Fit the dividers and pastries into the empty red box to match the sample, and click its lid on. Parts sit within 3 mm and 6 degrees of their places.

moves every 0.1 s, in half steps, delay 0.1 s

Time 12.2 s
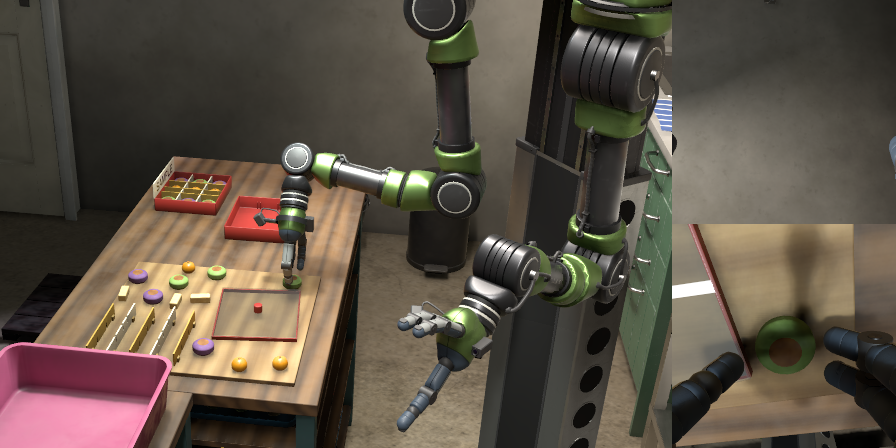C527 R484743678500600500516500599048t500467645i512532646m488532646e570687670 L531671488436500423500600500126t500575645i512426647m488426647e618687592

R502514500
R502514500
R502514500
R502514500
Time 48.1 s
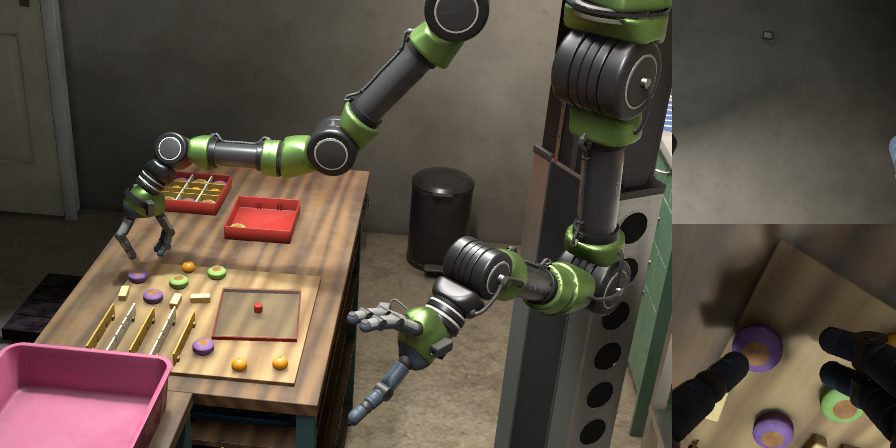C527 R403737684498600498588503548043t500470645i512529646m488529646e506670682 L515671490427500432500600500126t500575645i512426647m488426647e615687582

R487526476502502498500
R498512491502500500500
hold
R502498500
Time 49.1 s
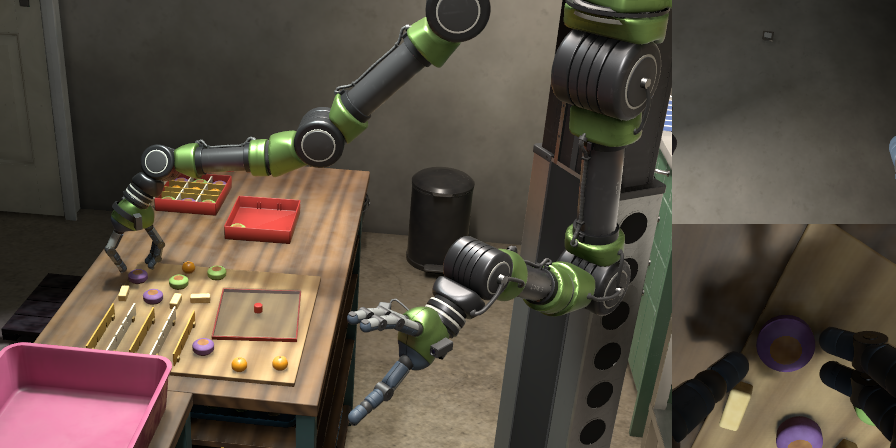C527 R400741680500600500588500547043t500469645i512530646m488529646e499665679 L515671490426500432500600500126t500575645i512426647m488426647e616687582

R502512500
R502512500
R502512500
R502512500
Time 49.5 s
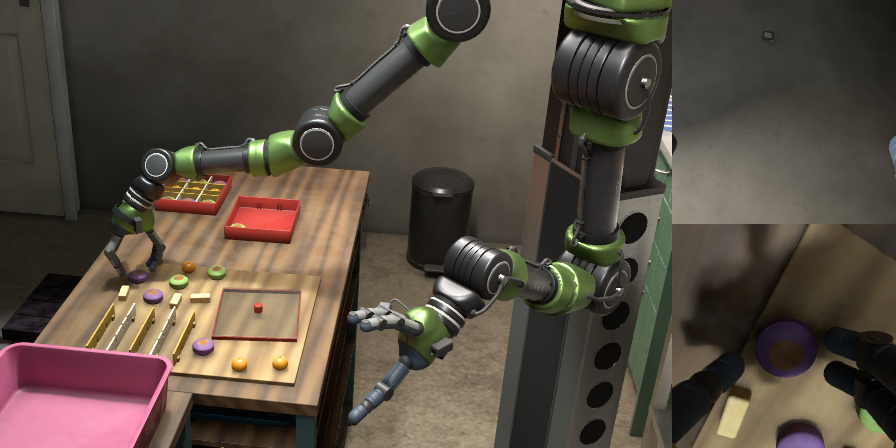C527 R400744680500600500588500547048t500467645i512532646m488532646e498664680 L516671490426500432500600500126t500575645i512426647m488426647e616687582

R502512498
R502512498
R502510498
hold
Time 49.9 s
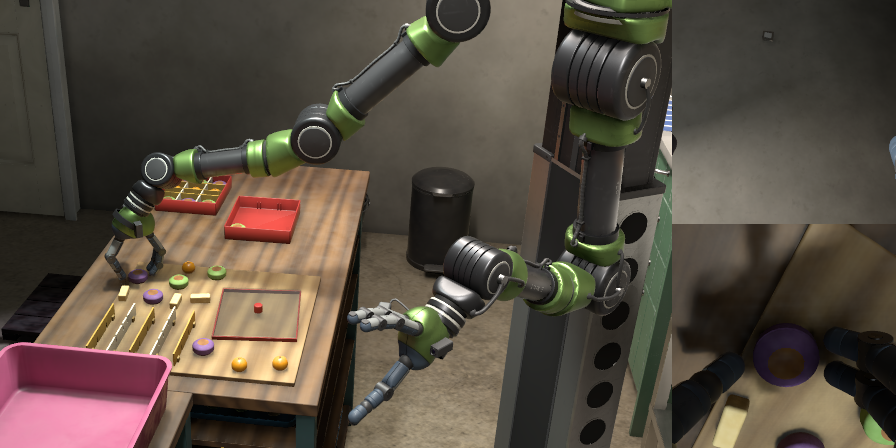C527 R400746680500600500588500547048t500467645i512532646m488532646e497663680 L515671490426500432500600500126t500575645i512426647m488426647e616687582

hold
hold
Rt500502500i500498500m500498500
Rt500505500i500495500m500495500
hold
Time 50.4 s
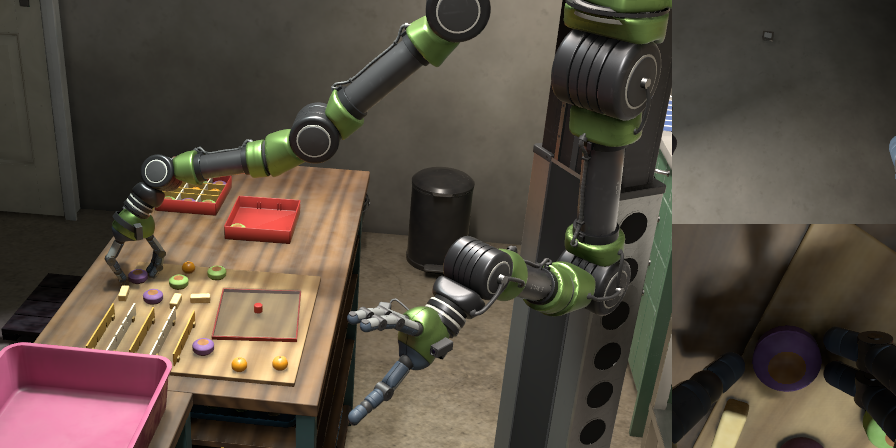C527 R400747679500600500588500547047t500468645i512531646m488531646e497663680 L516671490426500432500600500126t500575645i512426647m488426647e616687582

Rt500505500i500495500m500496500
Rt500505500i500495500m500496500
Rt500505500i500495500m500496500
Rt500499500i500501500m500499500
Rt500503499i500498499m500498499
R502496500
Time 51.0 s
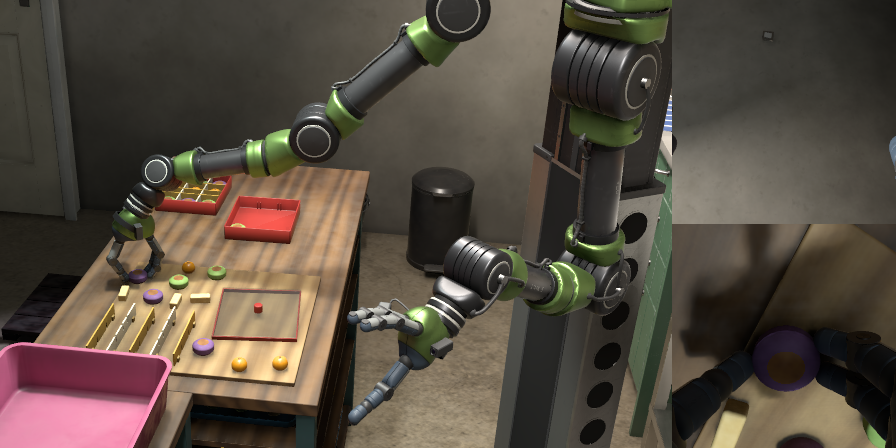C527 R400747679500600500588500547037t500473646i512526647m488526647e497663680 L516671490426500432500600500126t500575645i512426647m488426647e616687582

R502480500t500504499m500498500
R503456503
R526442522500498500500i500498500
R551438547500496500500
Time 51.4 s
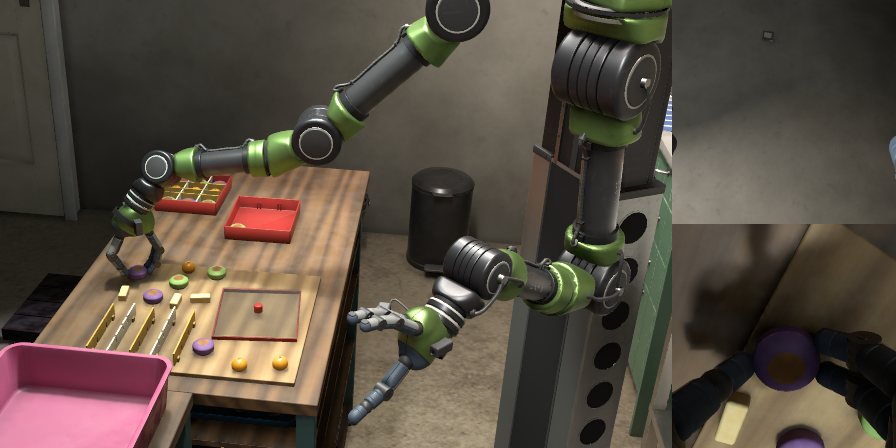C527 R400743680500600500588500547035t500474645i512526646m488526647e498664680 L515671490426500432500600500126t500575645i512426647m488426647e616687582

R576454573500494500500
R589468586500494500500
R597484594500492500500
R599492595500492498500
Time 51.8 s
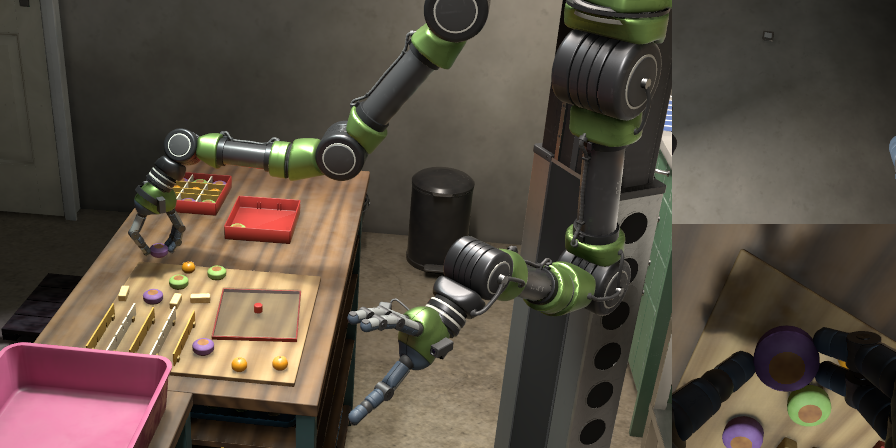C527 R412736692499600500587501550035t500474645i512526646m488526647e511673683 L516671490426499432499600500126t500575645i512426647m488426647e616687582

R599496595500490498500
R597498594500490498500
R597500596498490498500
R597500594498490498500
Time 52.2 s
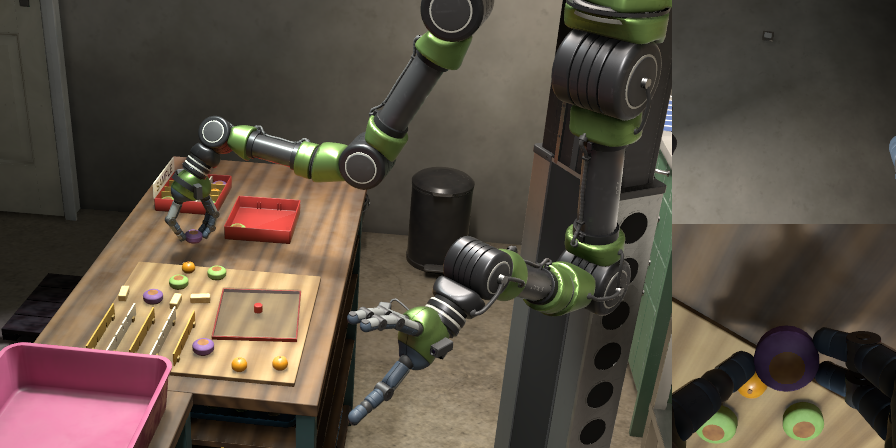C527 R429735708499600500584500555034t500474645i512526646m488526647e524680687 L515671490426500432500600500126t500575645i512426647m488426647e616687582

R599498597500490500500
R599498595500490500500
R599498595500492500500
R597500594500492498500
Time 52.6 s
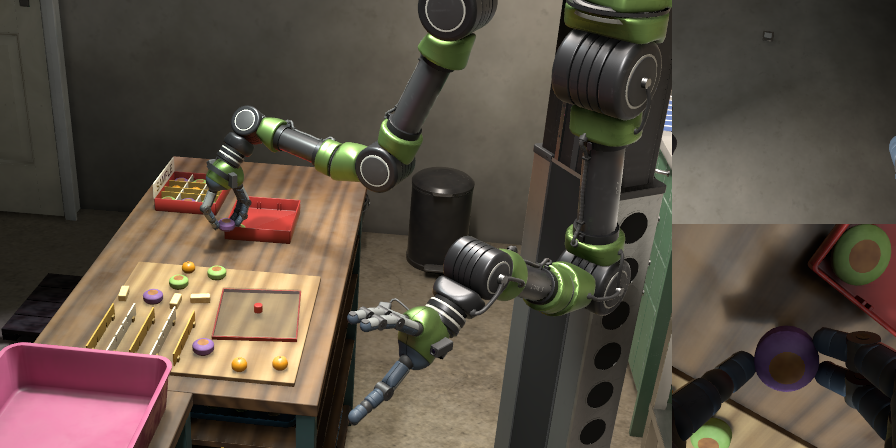C527 R446735724499600500580501560034t500474645i512526646m488526647e533683690 L516671490426499432500600500126t500575645i512426647m488426647e615687582

R590502589500494498500i500497500m500497499
R584506581500494498500
R569512565
R554516549500496498500
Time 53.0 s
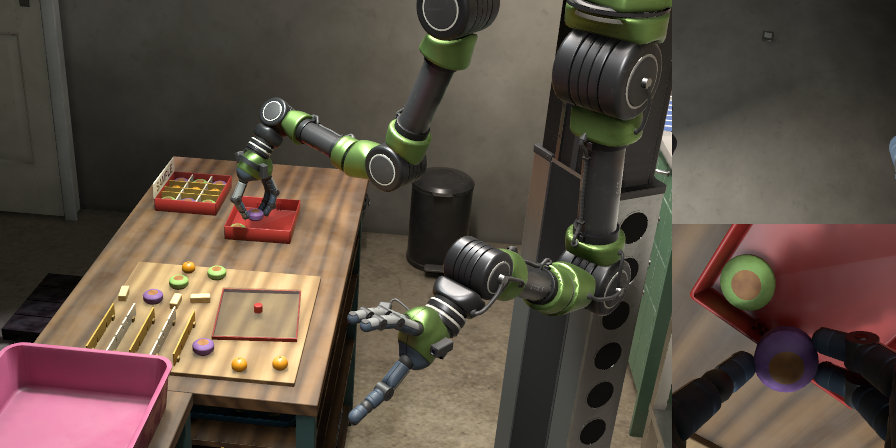C527 R461736739500600499578501563034t500474645i512525647m488525646e539684693 L516671490426499432500600500126t500575645i512426647m488426647e615687582

R534512530
R517506514
hold
hold
